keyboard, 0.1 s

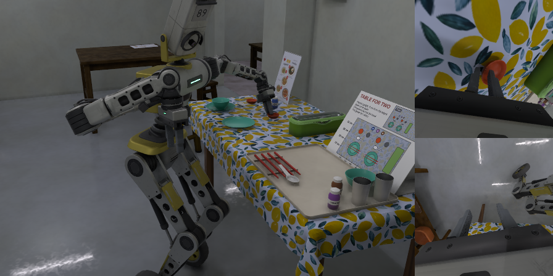R -102 468 1096, 5 100 -8, -49 9 86, 56. L 343 692 2087, 24 88 -40, 47 -47 -75, 18. Base. Camera 714, 0 37 93, 100 1 0

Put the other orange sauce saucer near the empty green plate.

L> a2 r14 w4
